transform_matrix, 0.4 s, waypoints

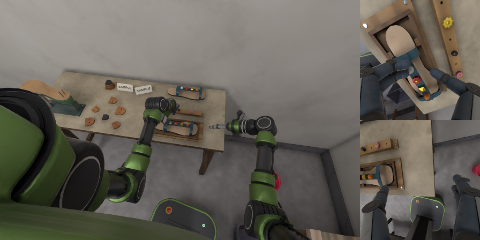R 574 -45 112, 23 31 -92, 20 -94 -27, 126, tips 0 -75 146, 12 74 147, -12 74 147. L 564 261 78, 7 -1 -100, 95 -31 7, 37, tips 0 27 129, 12 -26 130, -12 -28 135. Camera 98 24 922, 48 18 -86, 36 -93 0
right matrix: 0.953 0.204 0.225 0.574 0.129 -0.942 0.309 -0.045 0.275 -0.265 -0.924 0.112; gripper: 0.126; thumb: 0.000 -0.075 0.146; index: 0.012 0.074 0.147; middle: -0.012 0.074 0.147
left matrix: 0.315 0.947 0.068 0.564 0.949 -0.315 -0.007 0.261 0.015 0.066 -0.998 0.078; gripper: 0.037; thumb: 0.000 0.027 0.129; index: 0.012 -0.026 0.130; middle: -0.012 -0.028 0.135

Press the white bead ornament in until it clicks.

right matrix: 0.952 0.205 0.226 0.572 0.130 -0.942 0.309 -0.044 0.276 -0.265 -0.924 0.114
left matrix: 0.293 0.883 0.366 0.551 0.947 -0.321 0.016 0.313 0.132 0.342 -0.930 0.120; gripper: 0.045; thumb: 0.000 0.032 0.129; index: 0.012 -0.030 0.130; middle: -0.012 -0.031 0.130
